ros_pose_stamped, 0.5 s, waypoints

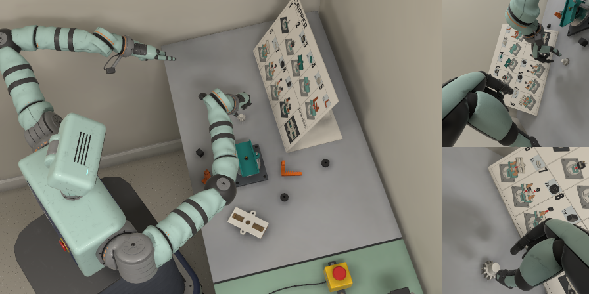R 620 73 58, 0 0 -100, 99 11 0, 17, tips 13 19 104, 12 60 105, 5 37 63. L 478 302 223, 46 8 -89, -63 73 -26, 61, tips 13 11 103, 13 -89 104, 5 -37 63. Base. Camera 74 -784 1838, 21 40 -89, 81 -59 -7
right_pose: {position: {x: 0.6195, y: 0.0729, z: 0.0575}, orientation: {x: -0.668, y: -0.744, z: 0.000, w: 0.000}}
right_gripper: {position: 0.0167}
right_thumb: {thumb_x: 0.0130, thumb_y: 0.0188, thumb_z: 0.1045}
right_index: {index_x: 0.0125, index_y: 0.0597, index_z: 0.1050}
right_middle: {middle_x: 0.0053, middle_y: 0.0366, middle_z: 0.0628}
left_pose: {position: {x: 0.4779, y: 0.3018, z: 0.2234}, orientation: {x: -0.364, y: 0.900, z: -0.048, w: 0.234}}
left_gripper: {position: 0.0607}
left_thumb: {thumb_x: 0.0128, thumb_y: 0.0106, thumb_z: 0.1032}
left_index: {index_x: 0.0130, index_y: -0.0888, index_z: 0.1039}
left_middle: {middle_x: 0.0047, middle_y: -0.0368, middle_z: 0.0630}
base: {forward: 0.0000, left: 0.0000, turn_left: 0.000}

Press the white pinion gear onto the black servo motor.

right_pose: {position: {x: 0.6196, y: 0.0728, z: 0.0232}, orientation: {x: -0.668, y: -0.744, z: -0.001, w: 0.000}}
right_gripper: {position: 0.0165}
right_thumb: {thumb_x: 0.0129, thumb_y: 0.0191, thumb_z: 0.1045}
right_index: {index_x: 0.0123, index_y: 0.0598, index_z: 0.1049}
right_middle: {middle_x: 0.0044, middle_y: 0.0366, middle_z: 0.0624}
left_pose: {position: {x: 0.4781, y: 0.3023, z: 0.2231}, orientation: {x: -0.364, y: 0.900, z: -0.048, w: 0.234}}
left_gripper: {position: 0.0606}
left_thumb: {thumb_x: 0.0127, thumb_y: 0.0102, thumb_z: 0.1033}
left_index: {index_x: 0.0129, index_y: -0.0890, index_z: 0.1042}
left_middle: {middle_x: 0.0047, middle_y: -0.0367, middle_z: 0.0629}
base: {forward: 0.0001, left: 0.0001, turn_left: 0.000}
